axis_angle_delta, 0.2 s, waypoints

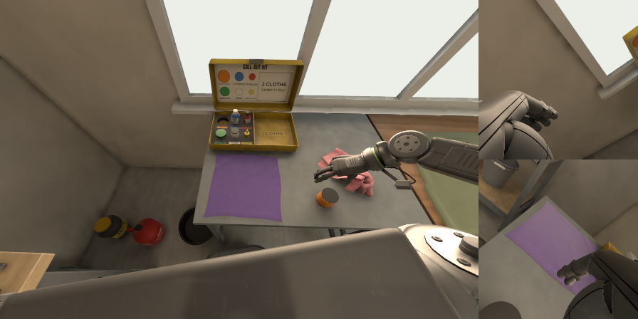R 308 -348 121, 1 0 -100, 27 96 0, 81, tips 13 -9 104, 20 89 104, 5 88 106, -8 34 56, -18 32 50. L 445 353 565, 0 0 -100, -100 0 0, 81, tips 13 10 103, 18 -89 104, 3 -90 105, -11 -90 102, -24 -88 86. Base. Head -9 56. Camera 122 -11 595, 55 -8 -83, -15 -99 0

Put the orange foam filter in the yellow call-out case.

right position: -2.8 -1.4 -1.1; rotation: 0.02 0.10 0.99 5.2; thumb: 0.0 0.0 0.0; index: 0.0 -0.1 0.0; middle: 0.0 -0.1 0.0; ring: 0.0 0.0 0.0; little: 0.0 0.0 0.0
left position: 0.0 0.0 0.0
base: 0.0 0.0 0.0
